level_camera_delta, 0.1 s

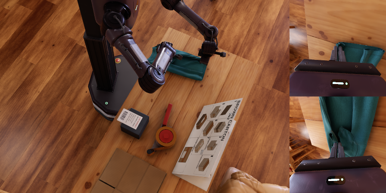R 136 1572 1003, 15 89 44, -30 46 -83, 2. L 359 1596 980, 8 97 23, -32 24 -91, 4. Base. Camera 1624, 0 91 42, 100 0 0

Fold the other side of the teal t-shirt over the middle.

R498508494504500499503 L500501500501500500502 B500500500
